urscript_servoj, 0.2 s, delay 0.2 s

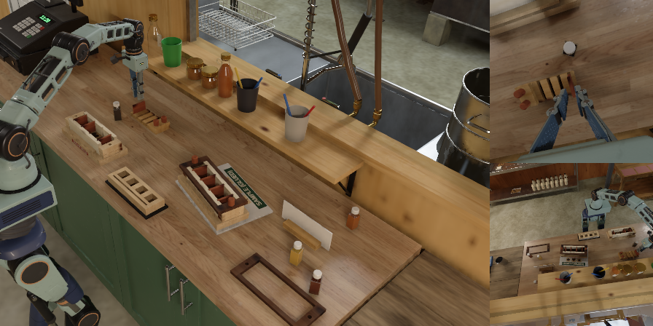R joints -21 61 4 45 -4 75 25, 653 257 1011, -1 -1 -100, 2 100 -1, 19. Torso joints 432. Base. Camera -349 -1344 2103, 57 55 -61, 72 -69 4
servoj([-0.3681, 1.0572, 0.0664, 0.7926, -0.0644, 1.3013, 0.4418])
rq_move(220)
set_torso([0.432])
set_base([0.000, 0.000, 0.0000])

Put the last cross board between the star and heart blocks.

servoj([-0.3708, 1.0951, 0.0637, 0.8205, -0.0644, 1.2361, 0.4474])
